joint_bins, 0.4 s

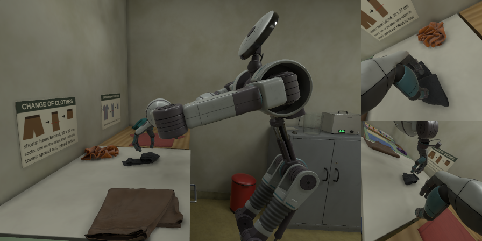R joints 68 91 -72 123 114 -14 -42, 550 -343 944, 24 25 -94, 67 65 34, 46, tips 22 25 153, 30 91 154, 6 91 154. L joints 96 19 -86 100 46 -94 97, 696 -96 929, -13 -6 -99, -94 -30 14, 51, tips 22 -22 153, 30 -94 154, 5 -94 154. Torso joints 488. Base. Camera 429 1073 1291, 5 -99 -16, -100 -5 2

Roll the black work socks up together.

128 127 128 127 128 128 128 97 128 128 128 128 128 128 128 128 128 130 119 103 159 81 99 164 109 128 128 128 128 128 128 128 128 128 129 128 128 128
